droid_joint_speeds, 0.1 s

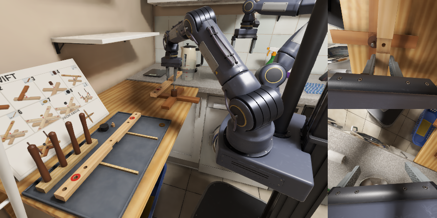R joints -17 -24 -22 106 -29 94 40, 240 -379 256, 0 0 -100, 72 70 0, 110. L joints -34 59 0 55 -17 79 -37, 538 -85 115, 0 0 -100, 97 25 0, 31. Torso joints 530. Base. Camera 30 700 401, 52 -72 -46, -81 -58 -1

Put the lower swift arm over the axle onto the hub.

[0.00, 0.00, 0.00, 0.00, 0.00, 0.00, 0.00, 0.00, -0.01, 0.03, 0.00, -0.02, 0.00, 0.00, 0.01, 1.00, 0.000, 0.000, 0.000, 0.00]
